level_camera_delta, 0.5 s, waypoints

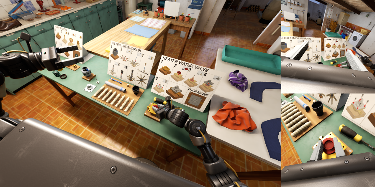R 105 612 366, -40 62 68, 86 0 51, 31. L -277 257 427, 85 7 52, 53 -5 -85, 110. Base. Camera 702, 0 79 62, 100 0 0

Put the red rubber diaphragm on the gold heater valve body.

R500507500500500500495 L500500500 B500500500
